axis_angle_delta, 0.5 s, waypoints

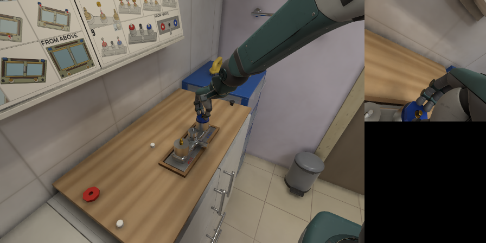R 505 -289 155, 2 -1 -100, 82 -57 3, 21, tips 15 29 124, 24 65 125, 6 65 125. Base. Camera 268 228 553, 43 -67 -61, -85 -52 -2

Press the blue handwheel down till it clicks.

position: -0.1 0.1 -1.7; rotation: 0.48 0.85 0.23 0.1; gripper: 0.8; thumb: 0.1 1.2 -0.3; index: -0.1 -0.7 -0.2; middle: 0.0 -0.6 -0.2
base: 0.0 0.0 0.0
